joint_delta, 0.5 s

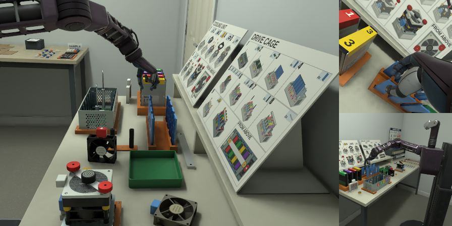R joints 104 17 -122 73 74 -60 86, 644 -86 148, -2 2 -100, 93 -36 -3, 23, tips 13 22 105, 20 58 105, 5 57 105, -9 34 55, -18 33 50. Torso joints 650. Base. Camera 244 -1042 458, 43 82 -37, 89 -44 6

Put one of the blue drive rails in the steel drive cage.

R411443562167590541216490t500507498i499494499m500495499r500500500l500500499 B500500500
